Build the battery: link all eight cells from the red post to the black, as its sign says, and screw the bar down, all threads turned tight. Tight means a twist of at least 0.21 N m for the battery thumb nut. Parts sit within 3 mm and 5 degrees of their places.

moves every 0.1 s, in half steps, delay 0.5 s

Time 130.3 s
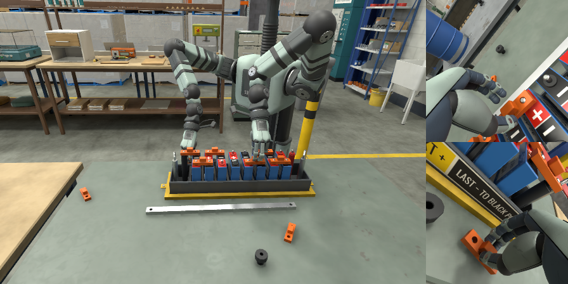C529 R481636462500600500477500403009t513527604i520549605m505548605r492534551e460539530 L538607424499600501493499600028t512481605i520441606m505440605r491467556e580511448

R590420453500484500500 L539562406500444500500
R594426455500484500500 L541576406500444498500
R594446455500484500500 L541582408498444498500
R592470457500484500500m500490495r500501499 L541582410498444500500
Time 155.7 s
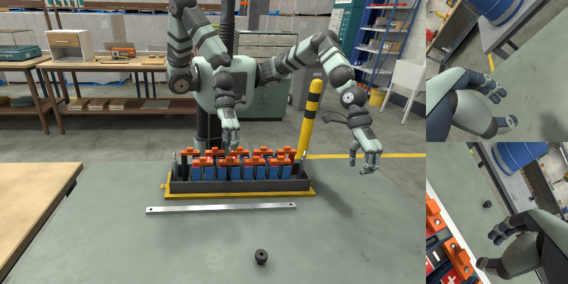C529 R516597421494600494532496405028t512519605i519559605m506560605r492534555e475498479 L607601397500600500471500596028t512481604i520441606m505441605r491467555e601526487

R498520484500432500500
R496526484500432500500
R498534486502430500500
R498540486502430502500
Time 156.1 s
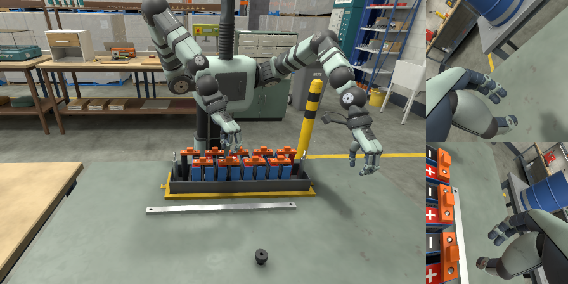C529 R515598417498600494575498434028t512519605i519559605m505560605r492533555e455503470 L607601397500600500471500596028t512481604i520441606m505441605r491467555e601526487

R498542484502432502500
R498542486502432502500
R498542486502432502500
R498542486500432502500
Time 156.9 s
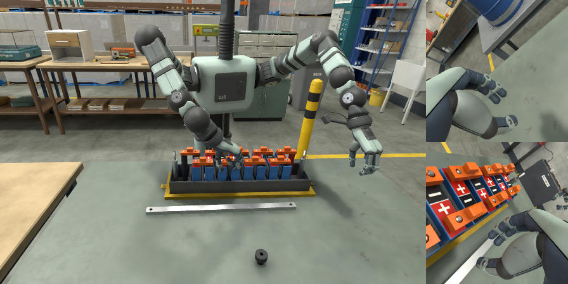C529 R514613409502600498595498533028t512519605i519559605m505559605r492533555e453523448 L607601397500600500471500596028t512481604i520441606m505441605r491467555e601526487

R498538486500434504500
R498532486500434502500
R498524486498438502500
R498516488498444502500
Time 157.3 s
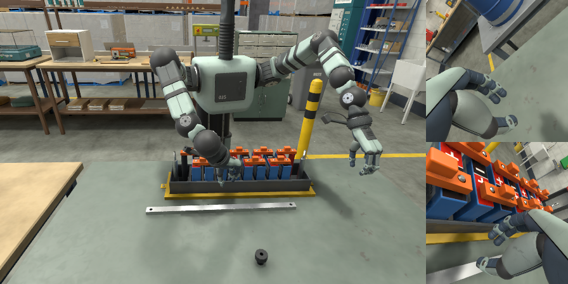C529 R513624404503600500560499580028t512519605i519559605m505559605r492533555e468541438 L607601397500600500471500596028t512481604i520441606m505441605r491467555e601526487

R498508494498460502500
R498504500500478502500
hold
hold
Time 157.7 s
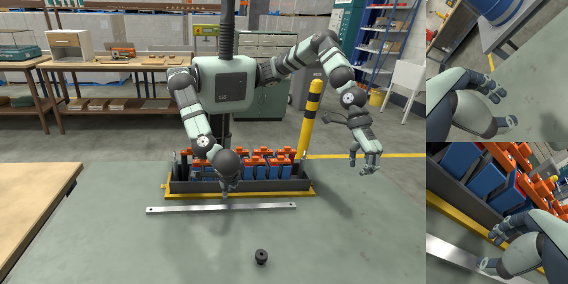C529 R513631401501600501519499598028t512519605i519559605m505559605r492533555e478554435 L607601397500600500471500596028t512481604i520441606m505441605r491467555e601526487

R498498504498500500500
R498498504
hold
hold
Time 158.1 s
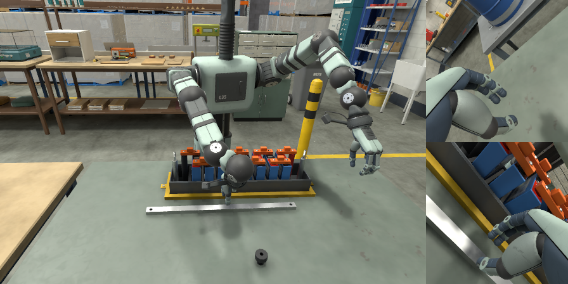C529 R513633399500600501493499600028t512519605i519559605m505559605r492533555e485564435 L607601397500600500471500596028t512481604i520441606m505441605r491467555e601526487

hold
R496498506
R496498508
hold
hold
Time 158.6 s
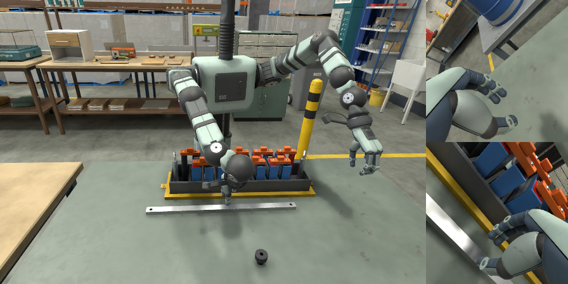C529 R513633399500600500493500600028t512519605i519559605m505559605r492533555e485564436 L607601397500600500471500596028t512481604i520441606m505441605r491467555e601526487

R490508504t500498500i500502500m500502500
R484520504t500496500i500504500m500504500
R488534506
R494544504
R496538504
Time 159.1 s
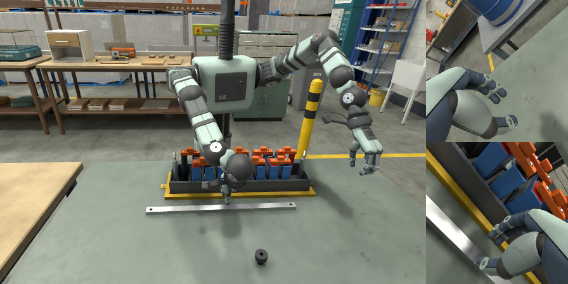C529 R513633399500600500493500600028t512519605i519559605m505559605r492533555e485564436 L607601397500600500471500596028t512481604i520441606m505441605r491467555e601526487

R498520506
R500508506
hold
hold
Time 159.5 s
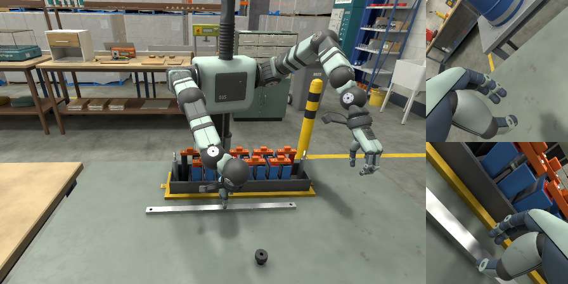C529 R511638400500600500493500600034t512516605i519563605m505563605r492533555e484566435 L607601397500600500471500596028t512481604i520441606m505441605r491467555e601526487

hold
Rt500503500i500499500m500499500
Rt500506500i500496500m500496500
hold
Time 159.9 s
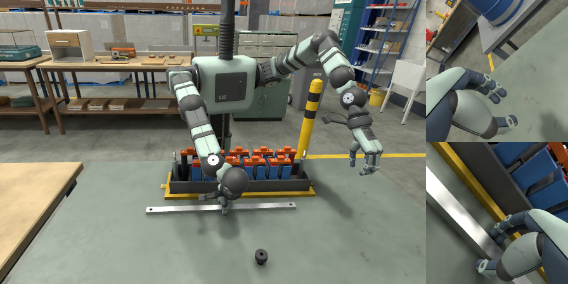C529 R511643399500600500493500600035t512516605i519563605m505563605r492533555e485572436 L607601397500600500471500596028t512481604i520441606m505441605r491467555e601526487

Rt500506499i500496500m500496500
Rt500506499i500496500m500496500
Rt500505500i500496500m500496500
Ri500496500m500496500
Rt500498500i500496500m500496500
Ri500496500m500496500
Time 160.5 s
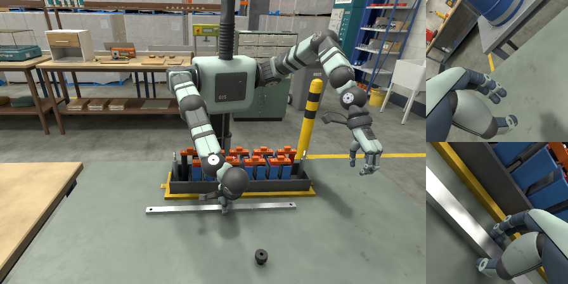C529 R511643399500600500493500600030t513518605i519560605m505560605r492533555e485572436 L607601397500600500471500596028t512481604i520441606m505441605r491467555e601526487

Ri500495500m500501500
Rt500504499i500499499m500499499
Rt501514497i500495498m500495498r500501498
Rt502521494i499492497m500491497r500500497
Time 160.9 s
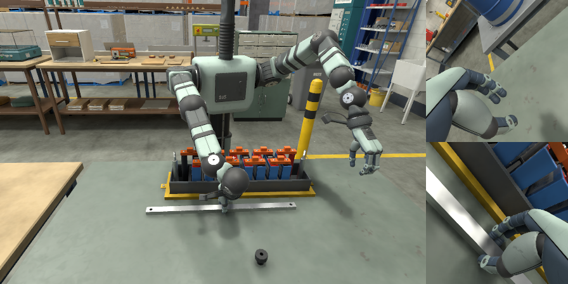C529 R511643399500600500493500600021t513522605i519556605m505555605r492533555e485572436 L607601397500600500471500596028t512481604i520441606m505441605r491467555e601526487

Rt502522493i499490497m500490496
R496496506i498489497m499490496r500500498
R496482506m499489496r500500498
R498460504500502500500m499490496r500500498
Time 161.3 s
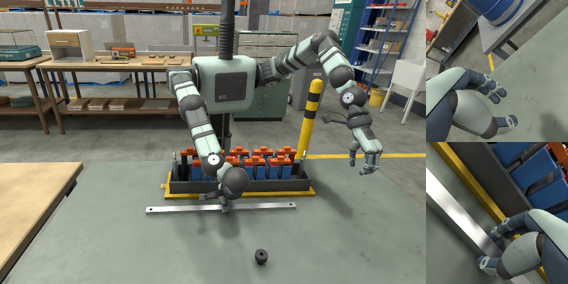C529 R511643400500600500493500600021t513521604i520553605m505555605r492533555e485572436 L607601397500600500471500596028t512481604i520441606m505441605r491467555e601526487

R500428502500510498500i499489496r500500498
R500404504500518498500
R502392504498530500500r500501498
R506394502500538502500
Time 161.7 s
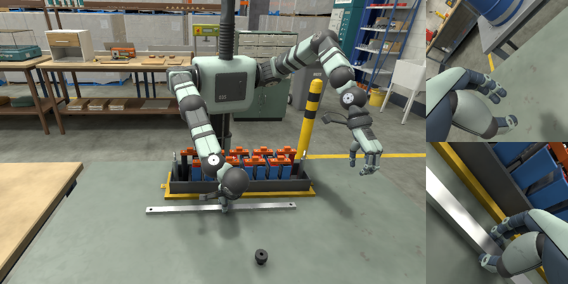C529 R511643400500600500493500600017t513524604i520553605m505553605r492534552e485570436 L607602397500600500471500596028t512481604i520441606m505441605r491467555e601526487

R508396500500542500500
R506400500500544500500t503522492r500501498
R506418500500544500500
R506442500500542500500
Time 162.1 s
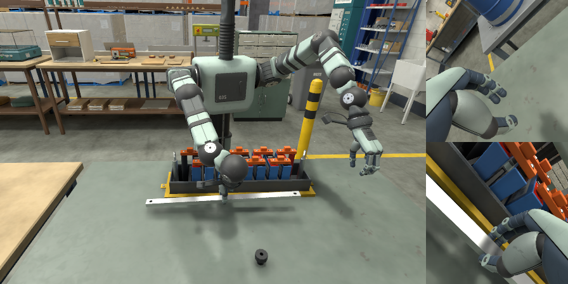C529 R511627399500600500503500600017t513524604i520553605m505553605r492534550e480555435 L607601397500600500471500596028t512481604i520441606m505441605r491467555e601525487

R508468500500542500500
R508488498500542498500
R508496498500544498500
R508496498500544500500
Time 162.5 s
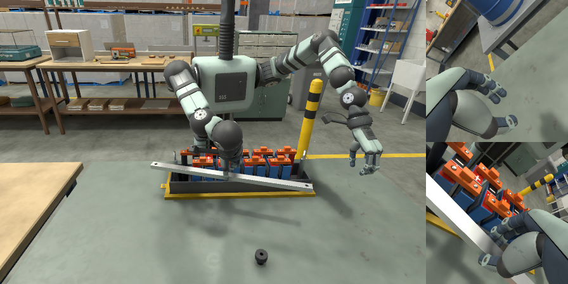C529 R513607398500600500532500595017t512523604i520553605m505553605r492535548e474544437 L607601397500600500471500596028t512481604i520441606m505441605r491467555e601526487

R508496500500542500500
R508496500498542500500
R506496500498542500500
R508496500500542500500
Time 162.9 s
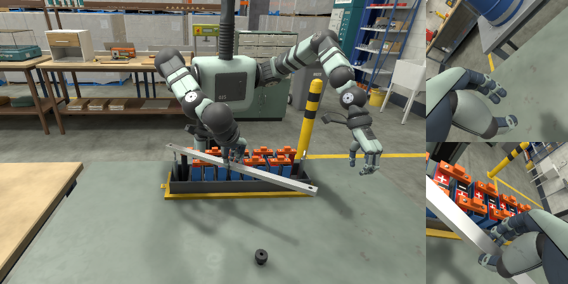C529 R515600397500600500560500580017t513524604i520553605m505553605r492536547e468537439 L607601397500600500471500596028t512481604i520441606m505441605r491467555e601526487

R508496498500544500500e476492506
R508496498500544500500e476492508
R506496498500542500500e484490508
R508496498498542500500
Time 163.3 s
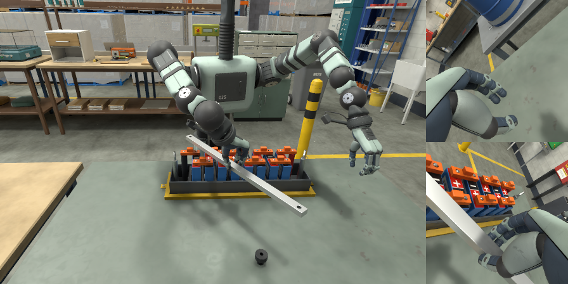C529 R517600396500600500585500552017t513524604i520553605m505553605r492536547e461530442 L607601397500600500471500596028t512481604i520441606m505441605r491467555e601526487

R510496498498542498500
R508496500500542500500
R508496500500544500500
R508494498498544500500
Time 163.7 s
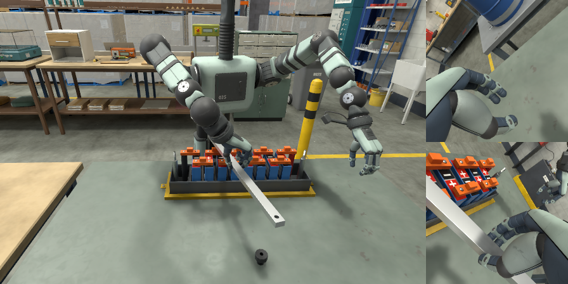C529 R519600395500600501597500525017t513524604i520553605m505553605r492536547e457528444 L607601397500600500471500596028t512481604i520441606m505441605r491467555e601526487

R508496498500542500500
R508496498500542500500
R508496498500544500500
R510494498498542500500
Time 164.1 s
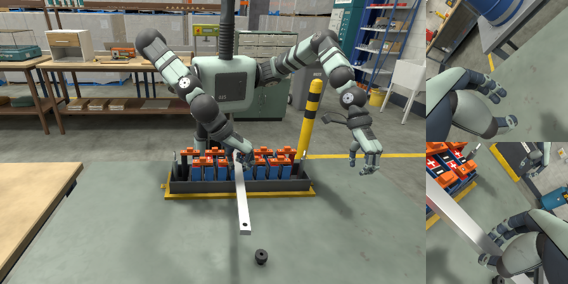C529 R520600394500600501600500492017t513524604i520553605m505553605r492536547e454525447 L607601397500600500471500596028t512481604i520441606m505441605r491467555e601526487

R510494500498542500500
R508496500500544500500
R508496498500544500500
R508498498500542500500
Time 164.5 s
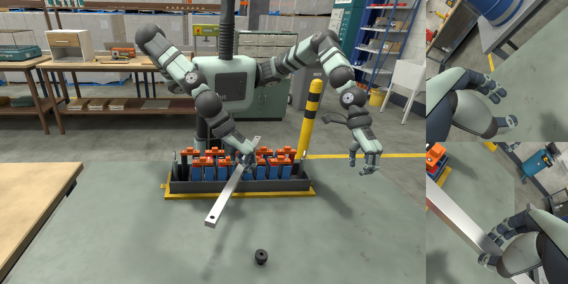C529 R522600393500600501591500460017t513524604i520553605m505553605r492536547e454522449 L607601397500600500471500596028t512481604i520441606m505441605r491467555e601526487

R508514498500542500500
R508534498500542500500
R508560496498542500500
R508584496498544500500
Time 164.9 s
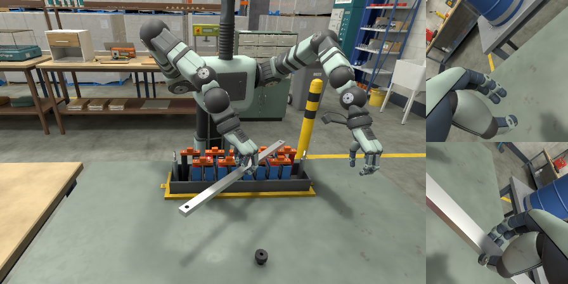C529 R524600392500600500573500432017t513524604i520553605m505553605r492536547e458518451 L607601397500600500471500596028t512481604i520441606m505441605r491467555e601526487

R508596498500544500500e564564463
R508596498500540498500e562572465
R506588498500532498500i498490497m500489495r500501500
R502576500498522500500
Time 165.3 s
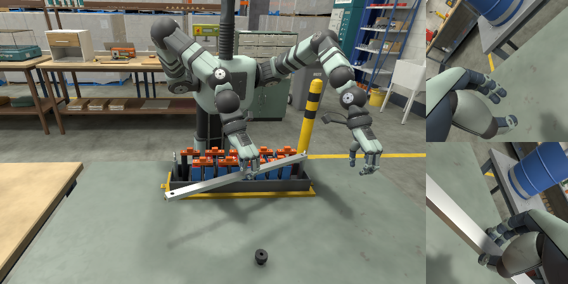C529 R526604391500600501547501412017t513524604i520553605m505553605r492536547e466518450 L607601397500600500471500596028t512481604i520441606m505441605r491467555e601526487

R500550502498512500500
R498522504
hold
R498498502
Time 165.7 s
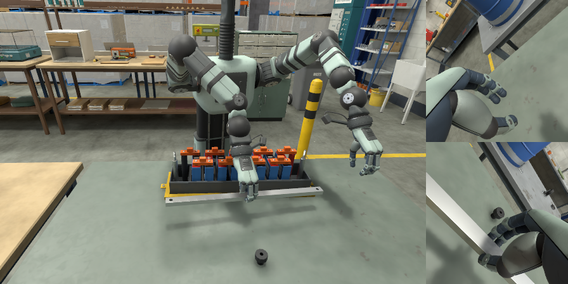C529 R528625390500600501517501401017t513524604i520553605m505553605r492536547e480530444 L607602396500600500471500596028t512481604i520441606m505441605r491467555e601526487

hold
hold
hold
hold
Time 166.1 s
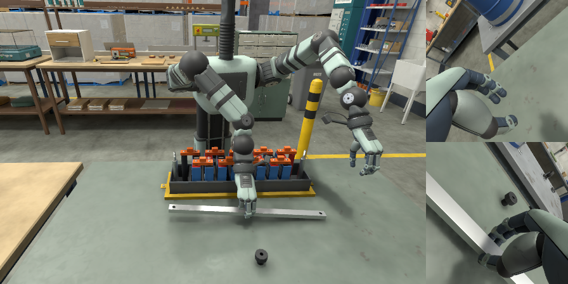C529 R529638389500600500506500400017t513524604i520553605m506553605r492536547e486539441 L607602397500600500471500596028t512481604i520441606m505441605r491467555e601525487

hold
R500494502
hold
hold
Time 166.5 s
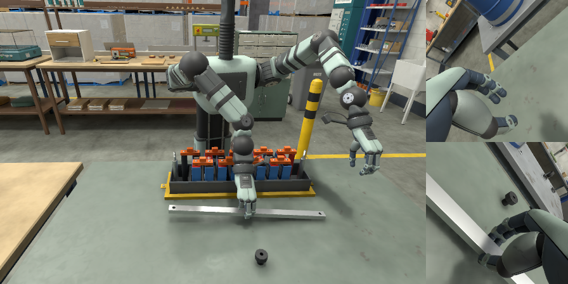C529 R529638389500600500506500400017t513524604i520553605m506553605r492536547e486539441 L607601397500600500471500596028t512481604i520441606m505441605r491467555e601526487

R498496502
hold
R498502502
R498514502
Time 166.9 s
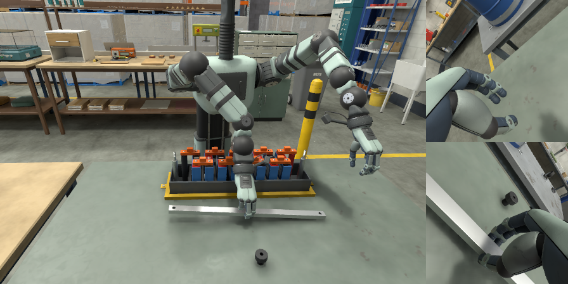C529 R529638389500600500506500400017t513524604i520553605m506553605r492536547e486539441 L607601397500600500471500596028t512481604i520441606m505441605r491467555e601526487

R498520504
R498516502
R498510502
R498506502
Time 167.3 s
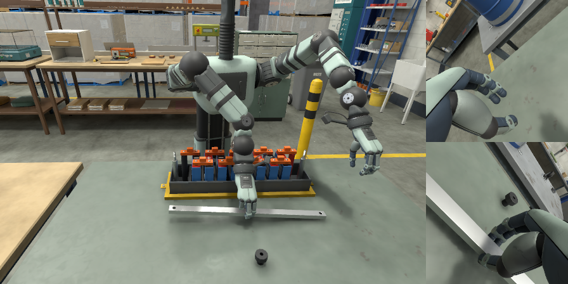C529 R529638389500600500506500400017t513524604i520553605m506553605r492536547e486539441 L607601397500600500471500596028t512481604i520441606m505441605r491467555e601526487

hold
hold
hold
R500498504t501511497i499495498m499494497
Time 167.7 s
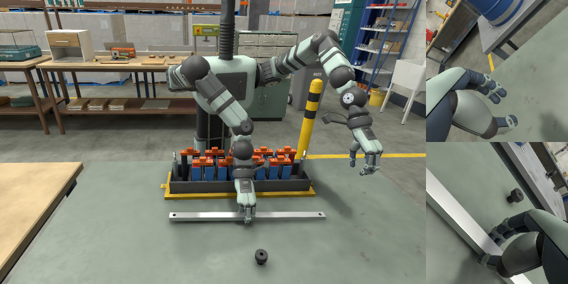C529 R529642389500600500506500400017t513524604i520553605m506553605r492536547e487542440 L607602397500600500471500596028t512481604i520441606m505441605r491467555e601526487

R500498502500502500500t499500500i500499500m500499500
R498498502t500499500i500501500m500501500
hold
Rt500500499i500501500m500501500
R498496502i500501500m500501500
R498484502t500496500i500505500m500505500
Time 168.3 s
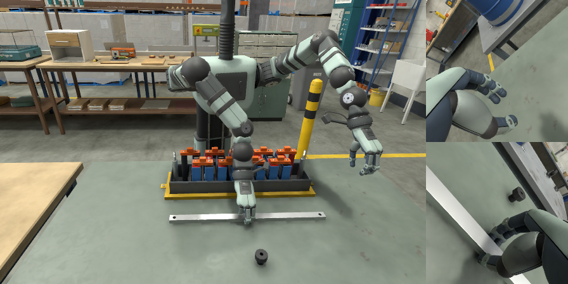C529 R529643389500600500506500400017t513524604i520553605m506553605r492536547e488543440 L607601397500600500471500596028t512481604i520441606m505441605r491467555e601526487

R498466504t500492500i500508500m500508500r500499504
R498438504t500494501r500497505
R498418502t500497500m499504500r500498506
R498410502m499502500r500499504
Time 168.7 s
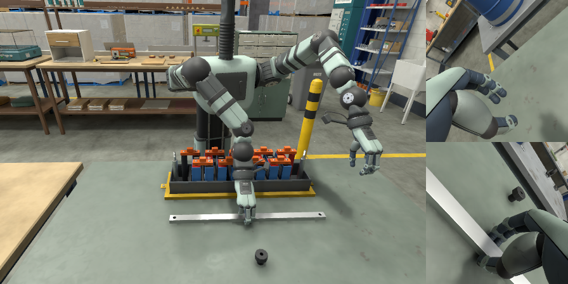C529 R529643389500600500505500400021t513521604i520555605m506555605r492536547e488544440 L607601397500600500471500596028t512481604i520441606m505441605r491467555e601526487

R498414504r500500503
R498434504r500500502
R498460502
R498482500r500500501
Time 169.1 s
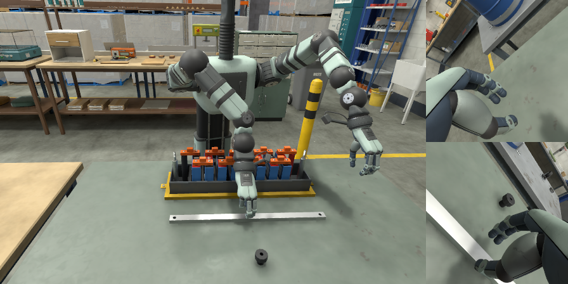C529 R529633389500600500505500400035t513515604i520562606m506562605r492534551e486538442 L607602397500600500471500596028t512481604i520441606m505441605r491467555e601526487

hold
R498498502
hold
B500501499
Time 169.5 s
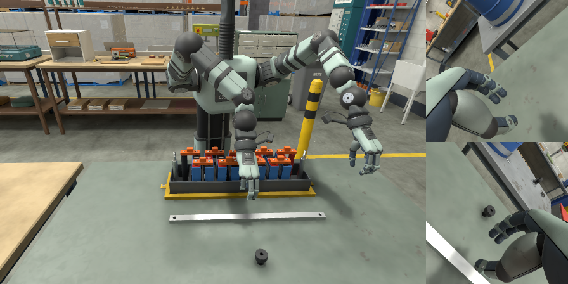C529 R529617389500600500505500400035t513515604i520563606m505563605r492534555e483527446 L607601397500600500471500596028t512481604i520441606m505441605r491467555e601526487

B497506490
B492516473
B487526456
B483533445
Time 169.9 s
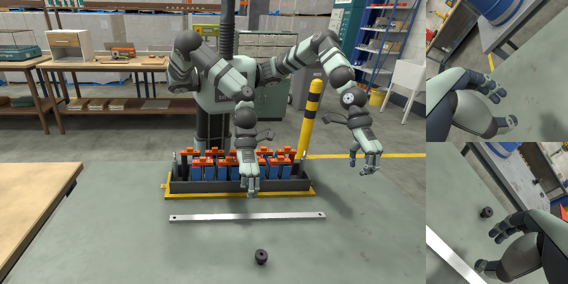C529 R529616389500600500505500400035t513515604i520563606m505563605r492534555e482526447 L607602397500600500471500596028t512481604i520441606m505441605r491467555e601526487

B482535442
B484533446
B487526456
R498504494 B492516472
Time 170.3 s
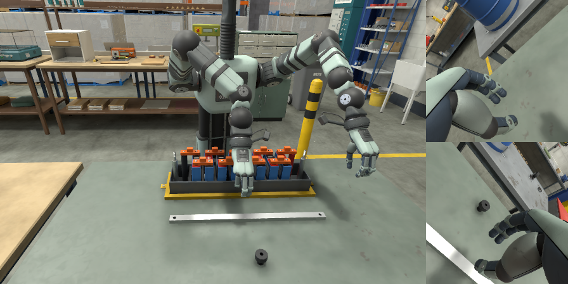C529 R523616391500600500500500400035t513515604i520563606m505563605r492534555e481526451 L602602394500600500476500597028t512481604i520441606m505441605r491467555e602526486

hold
hold
hold
hold
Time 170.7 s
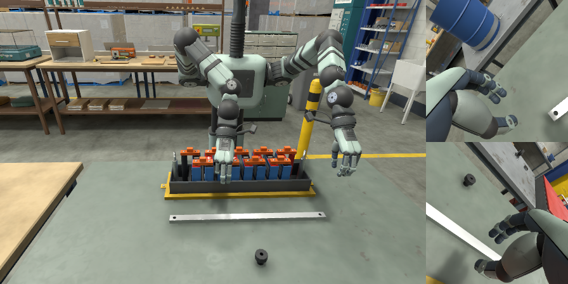C529 R512615404500600500483500402035t513515604i520563606m505563605r492534555e479525468 L590601394500600499493501600028t512481604i520441606m505441605r491467555e604525483

hold
hold
hold
hold
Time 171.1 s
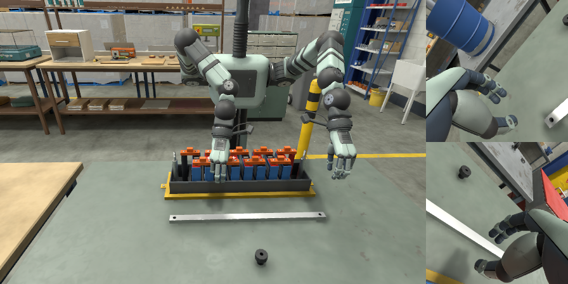C529 R509616404500600500480500402035t513515604i520563606m505563605r492534555e479526473 L586602392500600500496500600028t512481604i520441606m505441605r491467555e604526481

hold
hold
R484500496500498500500 L498518502
R466502488500494500500 L500542500
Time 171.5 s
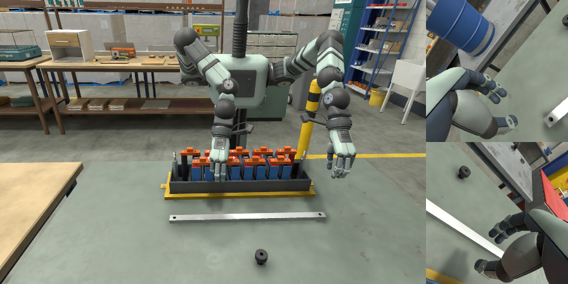C529 R509616405500600500480500402035t513515604i520563606m505563605r492534555e479526473 L587601393500600500496500600028t512481604i520441606m505441605r491467555e604526481

R440514475500488500500 L498572500
R416528461500484500500 L498592500
R400544455500482500500 L498600500
R394554453500480500500 L498594502
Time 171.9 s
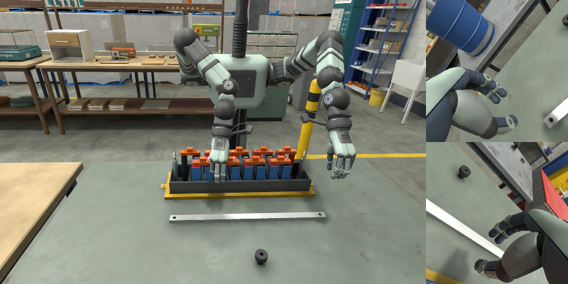C529 R509616405500600500480500402035t513515604i520563606m505563605r492534555e479526473 L586602392500600500496500600028t512481604i520441606m505441605r491467555e604526481

R398550457500482498500 L500568504
R410542463498484500500 L500536504
R436528475498488500500 L502514504
R462516486500492500500
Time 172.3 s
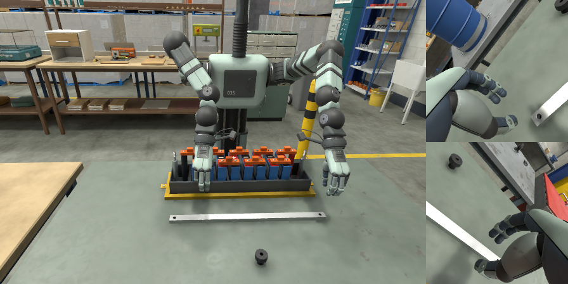C529 R494621397500600500489500401035t513515604i520563606m505563605r492534555e470528472 L587619392500600500496500600028t512481604i520441606m505441605r491467555e604533477

R484506494
hold
hold
hold
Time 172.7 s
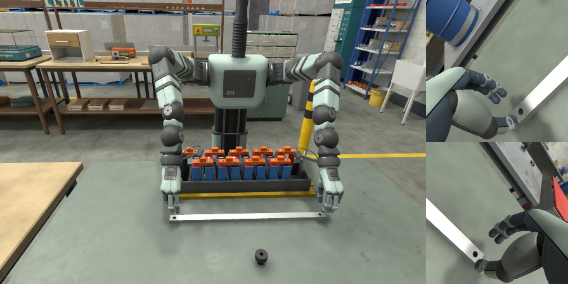C529 R473632388500600500503500400035t513515604i520563606m505563605r492534555e457539469 L586632392500600500496500600028t512481604i520441606m505441605r491467555e604542473

hold
hold
L500498504
R502498502 L502498504
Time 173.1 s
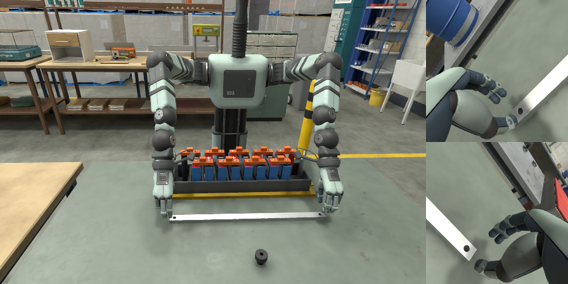C529 R469633386500600500505500400035t513515604i520563606m505563605r492534555e455543468 L586632392500600500496500600028t512481604i520441606m505441605r491467555e604543473

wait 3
R510498506 L498508502t500503500i500496499m500496500
R520500510500502500500 L498520500500502500500
R518510508 L498536502i500496500
R512522504 L500544502
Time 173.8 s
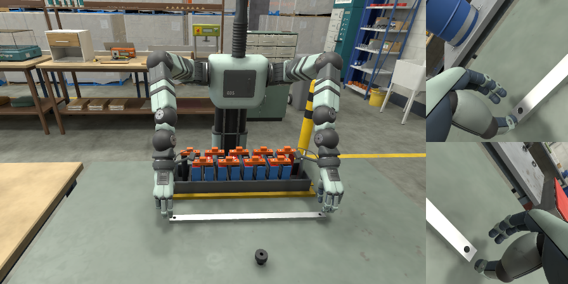C529 R470633386500600500505500400035t513515604i520563606m505563605r492534555e455543468 L587632392500600500496500600028t512481604i520441606m505441605r491467555e604542473

R506534502 L500536502
R502540502 L500522502
R498532504
R498518504 L500500504
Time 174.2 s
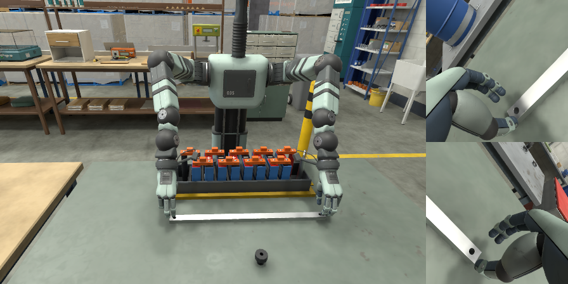C529 R472633387500600500504500400035t513515604i520563606m505563605r492534555e456542468 L586636392500600500497500600033t512483604i520438605m505437605r491467555e603544472

R500506504
hold
hold
Rt500503500i500496500m500496500 Lt500497501i500504500m500503500
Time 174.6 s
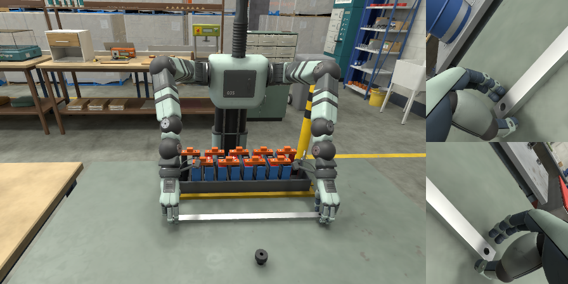C529 R473641387500600501504501400035t513515604i520563606m505563605r492534555e458547466 L586643392500600500497500600035t512484604i520436605m505437605r491467555e602550470

Rt500505500i500494500m500495500 Lt500496501i500506500m500505500
R500498502m500495500 Lt500496500
Rt500504500i500494500m500495500 Lt500495500i500506500m500505500
Rt500503500i500494500m500495500 Lt500495500i500506500m500505500
Rt500503500i500494500m500495500 Lt500496500i500506500m500505500
